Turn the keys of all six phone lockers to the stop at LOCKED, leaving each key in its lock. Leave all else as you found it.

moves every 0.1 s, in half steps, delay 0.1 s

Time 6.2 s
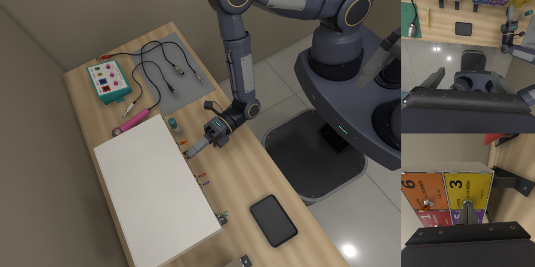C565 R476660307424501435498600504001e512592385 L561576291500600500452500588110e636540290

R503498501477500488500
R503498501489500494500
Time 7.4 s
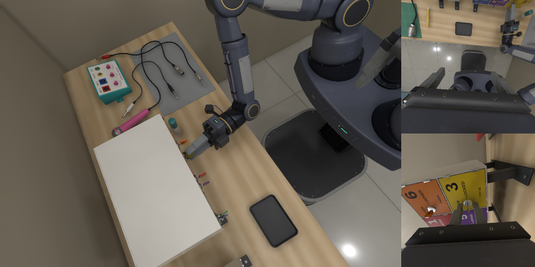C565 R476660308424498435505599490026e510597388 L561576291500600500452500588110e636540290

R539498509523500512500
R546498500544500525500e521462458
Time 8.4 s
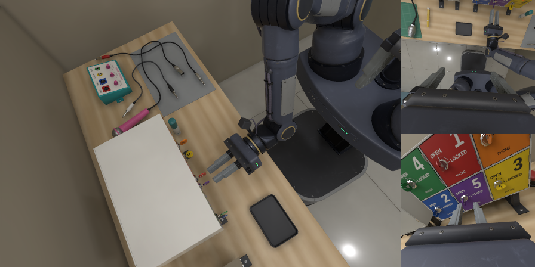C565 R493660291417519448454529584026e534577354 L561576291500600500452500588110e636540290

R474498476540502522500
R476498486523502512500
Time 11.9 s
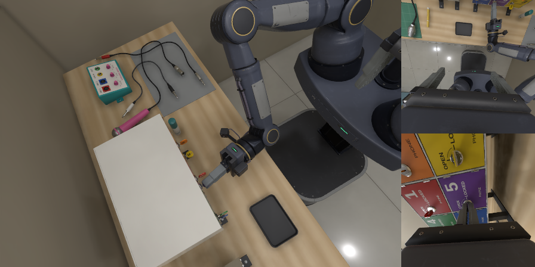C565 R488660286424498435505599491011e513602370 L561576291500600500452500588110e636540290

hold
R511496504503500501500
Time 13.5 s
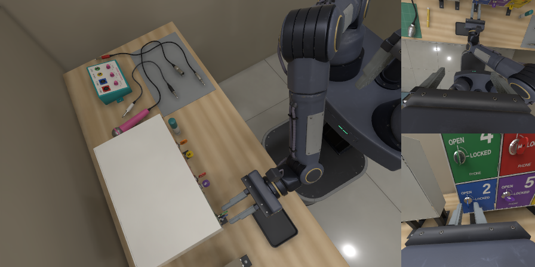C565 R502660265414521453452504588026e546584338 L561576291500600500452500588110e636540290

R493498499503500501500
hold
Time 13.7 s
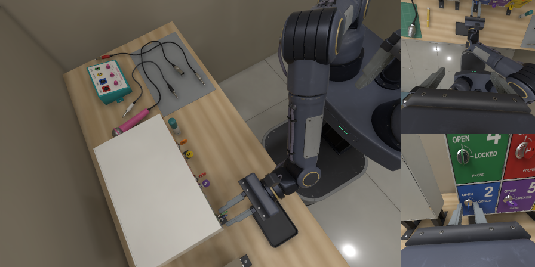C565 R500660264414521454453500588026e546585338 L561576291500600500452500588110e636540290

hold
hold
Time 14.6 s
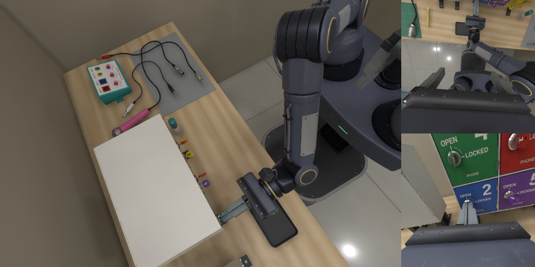C565 R499660264416520450454523586001e542586340 L561576291500600500452500588110e636540290

R502498499403500449500e431546541
R501498502402500447500
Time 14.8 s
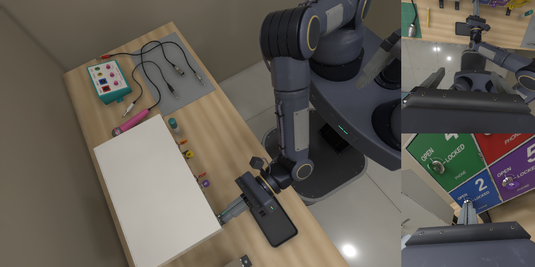C565 R499660264419517444461556573001e536588344 L561576291500600500452500588110e636540290

R501496502408500451500
R501496502417500456500
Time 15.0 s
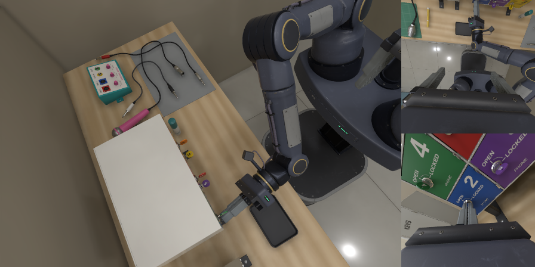C565 R499660264422511438474584547001e529594348 L561576291500600500452500588110e636540290

R501498502434500464500
R501498502451500473500
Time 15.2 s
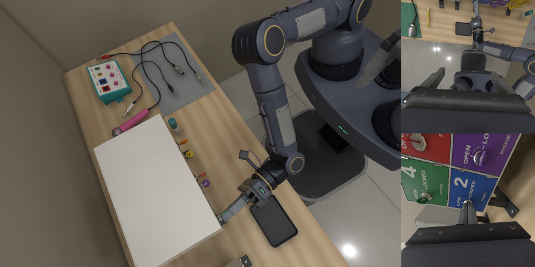C565 R500660264423504436489598519001e524600351 L561576291500600500452500588110e636540290

R501498502466500482500
R501498502477500488500
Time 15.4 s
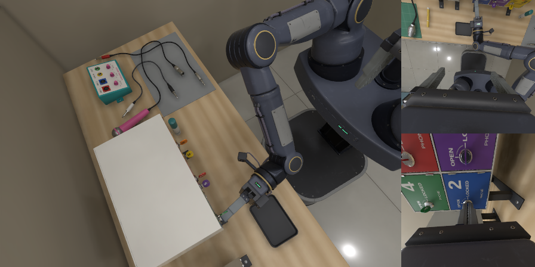C565 R500660264424500435500600501001e521605353 L561576291500600500452500588110e636540290

R501498502489500494500
hold
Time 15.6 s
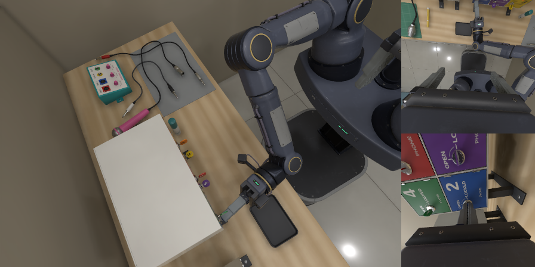C565 R500660264424498436504600492001e520607353 L561576291500600500453500588110e636540290

hold
R502498504500500500525
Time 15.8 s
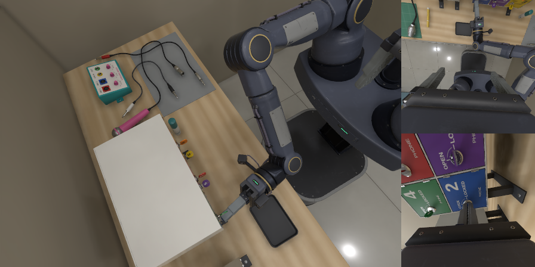C565 R500660264424498436505599491001e520607353 L561576291500600500452500588110e636540290

hold
hold
hold
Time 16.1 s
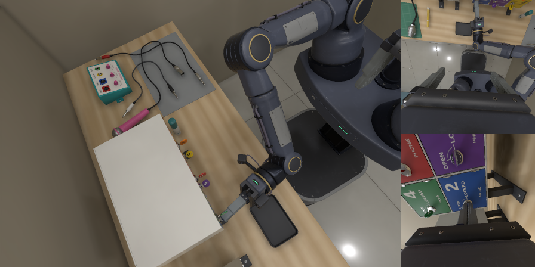C565 R500660264424498435505599491006e520607354 L561576291500600500452500588110e636540290

hold
hold
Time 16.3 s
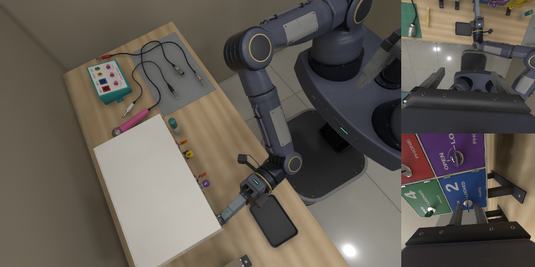C565 R500660264424498436505599491026e520607354 L561576291500600500452500588110e636540290

R503500503
R517498508503500503500
R531494517512502508500
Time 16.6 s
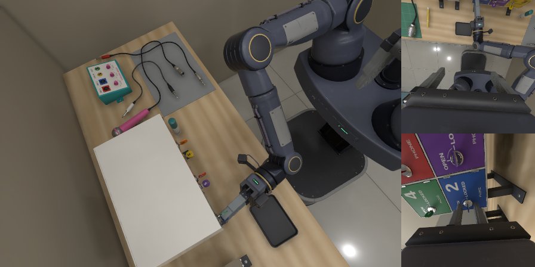C565 R500660264424498436505599491026e520607354 L561576291500600500452500588110e636540290

R535482520532504519500
R532468519555508530500
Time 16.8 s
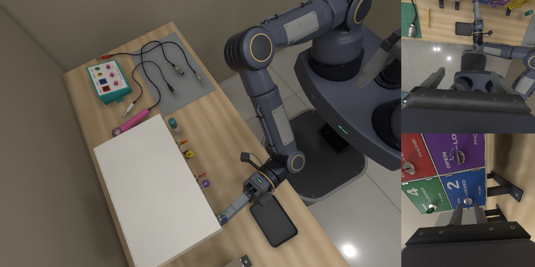C565 R503659266423499436503600494026e521606353 L561576291500600500452500588110e636540290

R524450514576512543500
R513438510588514551500
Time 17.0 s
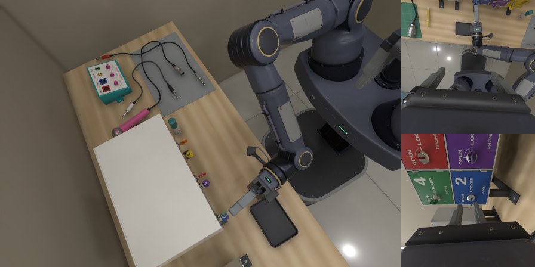C565 R506656267422502438492599513026e524599351 L561576291500600500452500588110e636540290

R504428505593512557500
R499428503591510558500
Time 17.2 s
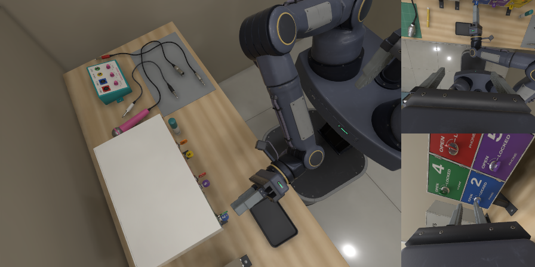C565 R507650268418506443476587544026e531589349 L561576291500600500452500588110e636540290

R492434497589508559500e561444484
R484450494581508554500
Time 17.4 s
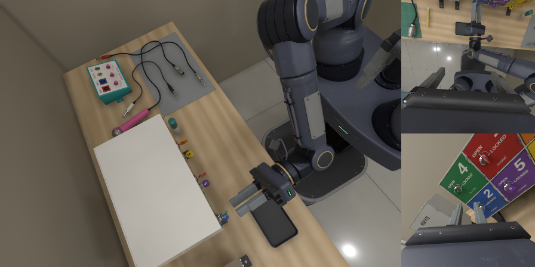C565 R507643268415506448462561570026e538580347 L561576291500600500452500588110e636540290

R474468490563504544500
R469480485545502533500
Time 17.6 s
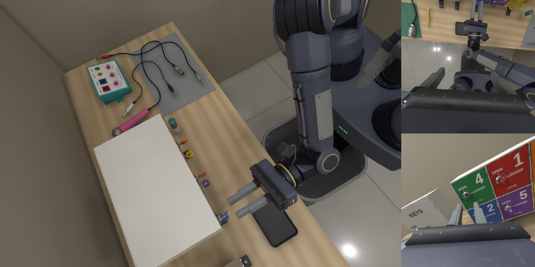C565 R506637268413504452454529584026e543576346 L561576291500600500452500588110e636540290

R473492488526500519500
R481498491513500510474
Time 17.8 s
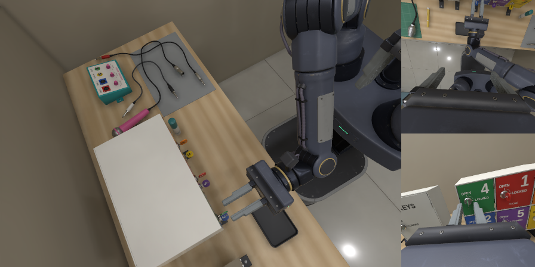C565 R502635266412501453453507588026e546575344 L561576291500600500452500588110e636540290

R489498496
hold
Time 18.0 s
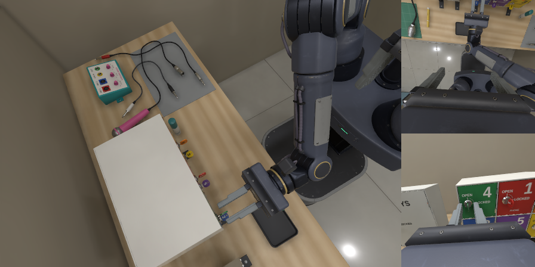C565 R500635265412500453453500588026e546576344 L561576291500600500452500588110e636540290

R501498502500500500500
hold
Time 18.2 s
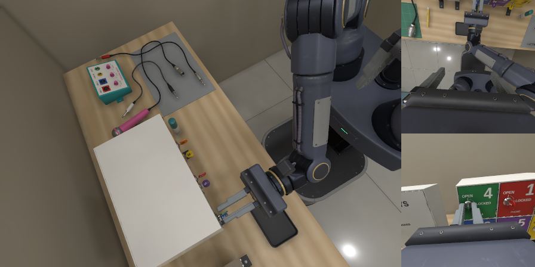C565 R499635264412500453453500588009e546576343 L561576291500600500452500588110e636540290

hold
hold
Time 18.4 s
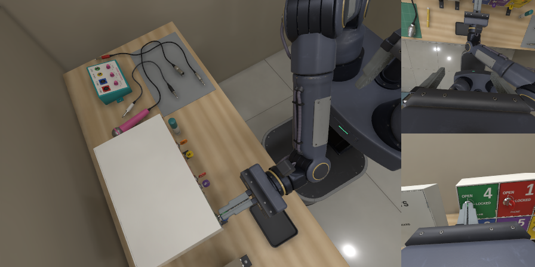C565 R499635264412500453453500588001e546576343 L561576291500600500452500588110e636540290

hold
R501500502471500484500
R501500502442500469500
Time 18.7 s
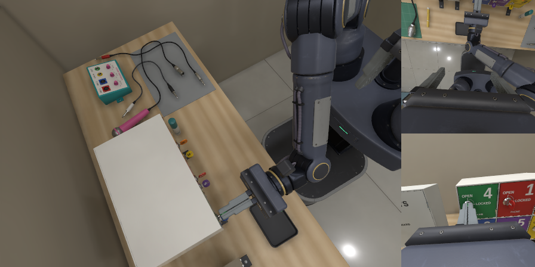C565 R499635264412500453453500588001e546576343 L561576291500600500452500588110e636540290

R501500502421500458500
R501500502408500451500
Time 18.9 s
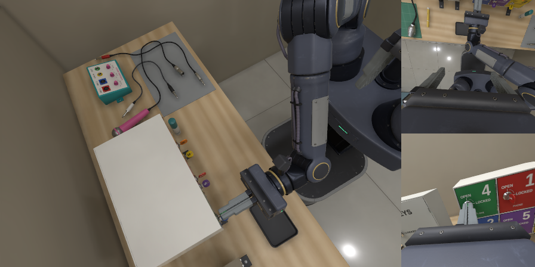C565 R499635264412500453454522586001e543577345 L561576291500600500452500588110e636540290

R501500502402498447500e449534523
R501500502402498447500
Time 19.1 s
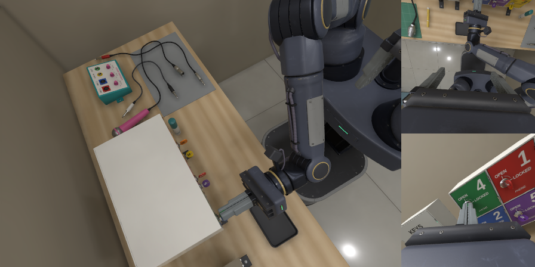C565 R499635264412500453461556573001e539580346 L561576291500600500452500588110e636540290

R501500502409500453500
R501500502417500456500
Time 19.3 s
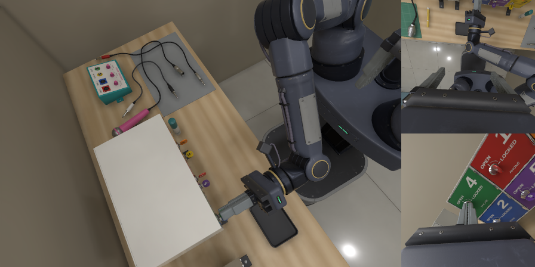C565 R499635264412500453474584548001e534584349 L561576291500600500452500588110e636540290

R501498502434500464500
R501498502449500472500
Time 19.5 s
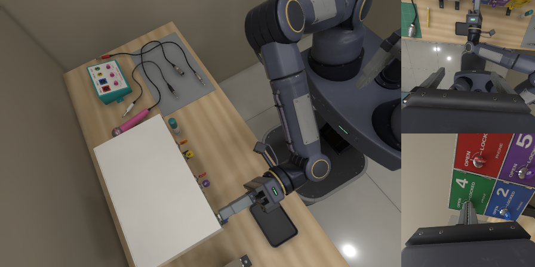C565 R499635264412500453489597520001e530587350 L561576291500600500452500588110e636540290

R501498502466500482500
R501498502477498488500
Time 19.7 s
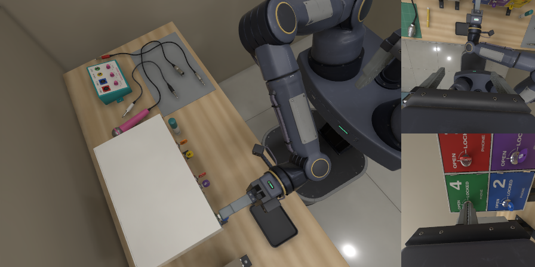C565 R499635264412500453500600501001e528590351 L561576291500600500452500588110e636540290

R501498502489498494500
hold
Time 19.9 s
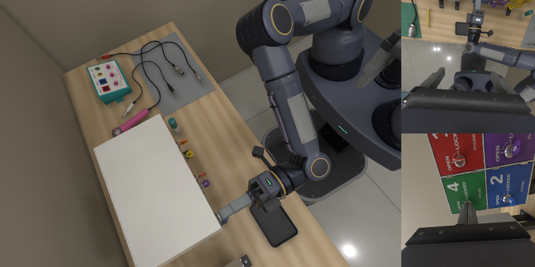C565 R499635264412500453505600492001e527591352 L561576291500600500452500588110e636540290

hold
R501498502500500500525
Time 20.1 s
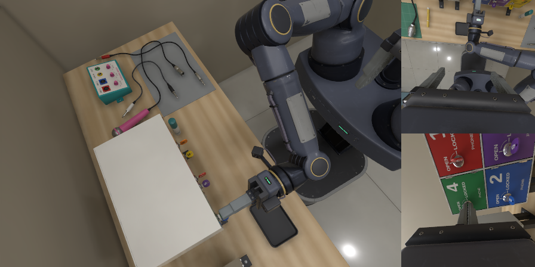C565 R499635264412500452505599491001e527591352 L561576291500600500452500588110e636540290

hold
hold
hold
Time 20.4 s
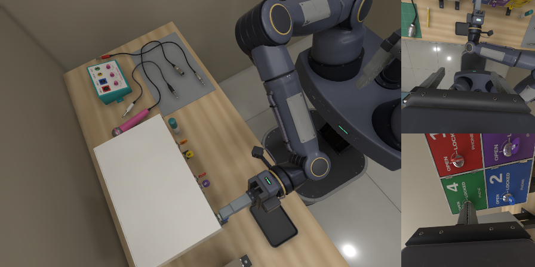C565 R499635264412500452505599491006e527591352 L561576291500600500452500588110e636540290

hold
hold
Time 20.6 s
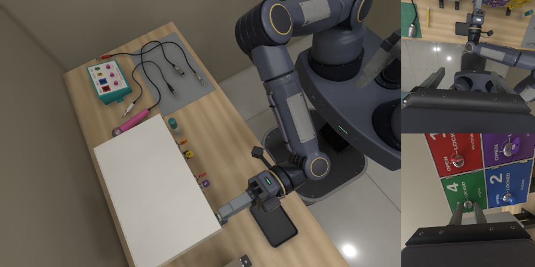C565 R499635264412500452505599491025e527591352 L561576291500600500452500588110e636540290

R504500505
R516500512503500503500
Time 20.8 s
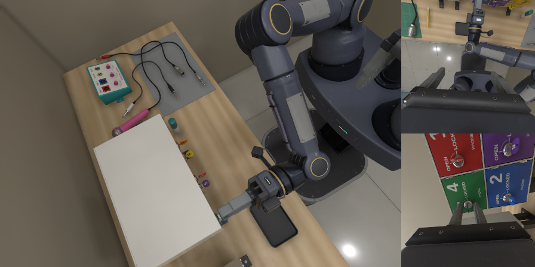C565 R499635264412500452505599491025e527591352 L561576291500600500452500588110e636540290

R529498520512500508500
R530496533532500519500
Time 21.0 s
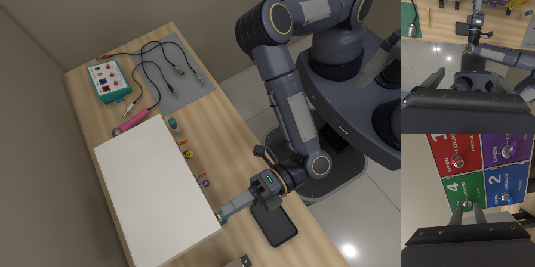C565 R501635266412500452504600492025e527591352 L561576291500600500452500588110e636540290

R519498544555500530500
R499498557577502541500e518452516
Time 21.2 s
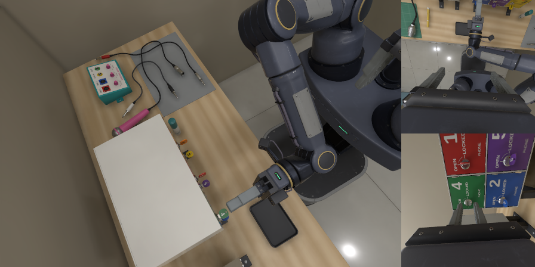C565 R504635269412500452496600507025e528588352 L561576291500600500452500588110e636540290

R482498565589502548500
R471498568597502551500
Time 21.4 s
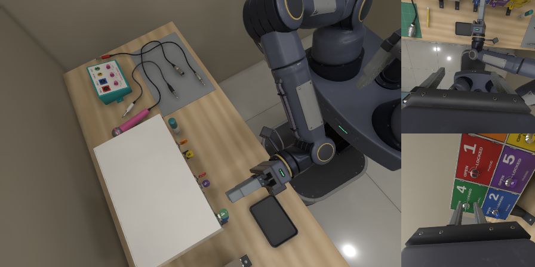C565 R503635275412500452480591536025e530583354 L561576291500600500452500588110e636540290

R466498563597500551500
R463498551593500548500
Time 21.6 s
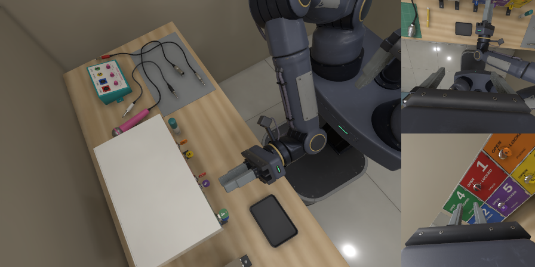C565 R500635282412500452465568565025e533577356 L561576291500600500452500588110e636540290

R463498536583502544500
R461498515568502536500
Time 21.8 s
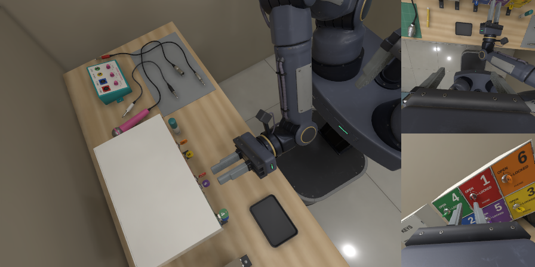C565 R496635287412500452455536582025e536571358 L561576291500600500452500588110e636540290

R462500499551500526500
R468498492529500516500
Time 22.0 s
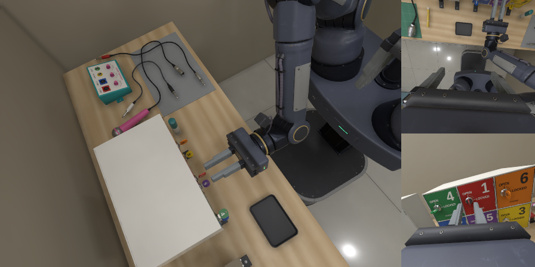C565 R492635288412500452453511587025e539569358 L561576291500600500452500588110e636540290

R479498492514500507474
R489498496
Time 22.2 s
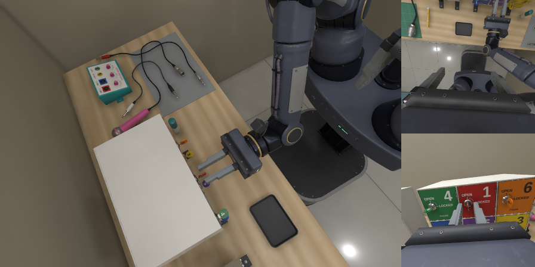C565 R488635287412500452452501588025e539569357 L561576291500600500452500588110e636540290

hold
hold
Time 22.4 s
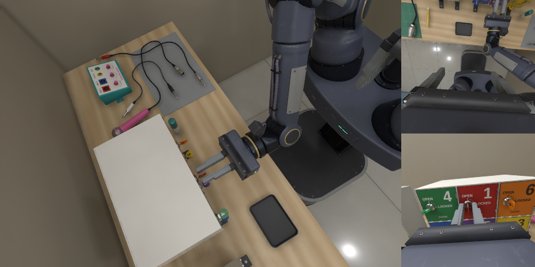C565 R487635286412500452452500588011e539569357 L561576291500600500452500588110e636540290

hold
hold
